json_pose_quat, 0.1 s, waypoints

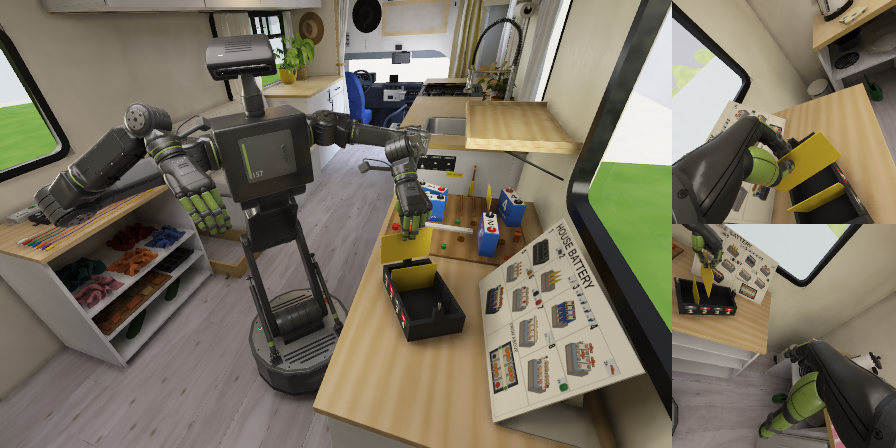R 375 -216 383, 1 0 -100, 92 39 1, 96, tips 15 -12 123, 21 106 124, 4 106 125, -13 107 122, -28 104 102. L 503 225 247, 11 -1 -99, -95 29 -11, 0, tips 16 -40 124, 24 -51 125, 7 -51 125, -10 -43 56, -22 -42 51. Base. Camera 1011 -194 726, -76 33 -56, 44 90 -7
{"right": {"position": [0.375, -0.216, 0.383], "rotation": [0.004, 0.552, 0.834, 0.001], "gripper": 0.096, "thumb": [0.015, -0.012, 0.123], "index": [0.021, 0.106, 0.124], "middle": [0.004, 0.106, 0.125], "ring": [-0.013, 0.107, 0.122], "little": [-0.028, 0.104, 0.102]}, "left": {"position": [0.503, 0.225, 0.247], "rotation": [0.039, -0.594, 0.803, -0.038], "gripper": 0.000, "thumb": [0.016, -0.040, 0.124], "index": [0.024, -0.051, 0.125], "middle": [0.007, -0.051, 0.125], "ring": [-0.010, -0.043, 0.056], "little": [-0.022, -0.042, 0.051]}, "base": [0.000, 0.000, 0.000]}

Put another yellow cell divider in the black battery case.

{"right": {"position": [0.385, -0.209, 0.381], "rotation": [0.003, 0.552, 0.834, -0.002]}, "left": {"position": [0.512, 0.231, 0.241], "rotation": [0.035, -0.594, 0.803, -0.038], "thumb": [0.019, -0.059, 0.116], "index": [0.021, -0.042, 0.121], "middle": [0.005, -0.041, 0.119], "ring": [-0.011, -0.043, 0.056], "little": [-0.021, -0.040, 0.052]}, "base": [0.027, 0.026, -0.001]}
